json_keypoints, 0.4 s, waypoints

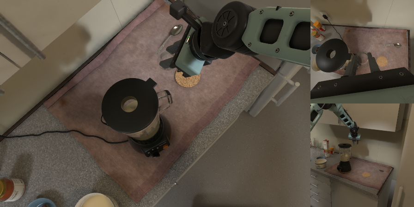R 709 294 1263, 26 61 -75, 92 -39 0, 31. Camera 403 248 1779, 34 14 -93, 2 -99 -14
{"arm": {"points": [678.5, 221.2, 1353.0, 685.7, 303.9, 1262.6, 733.1, 284.0, 1262.8]}}

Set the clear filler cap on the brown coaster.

{"arm": {"points": [724.3, 181.8, 1277.2, 758.8, 254.3, 1187.4, 775.6, 243.6, 1187.5]}}
